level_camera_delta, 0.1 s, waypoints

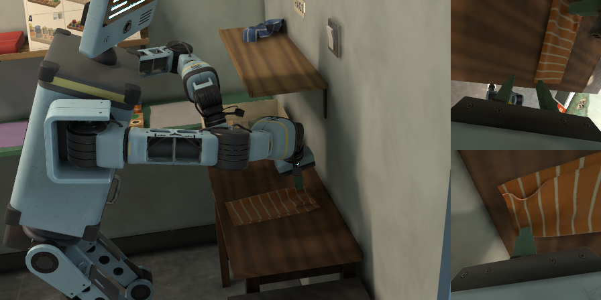R 154 951 1612, 15 96 23, -96 20 -21, 0. L -59 891 1687, 22 93 -30, 19 -34 -92, 45. Base. Camera 994, -3 45 89, 100 8 0

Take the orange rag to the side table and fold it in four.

R500501499500500500500 L501500500502500500500 B500500500
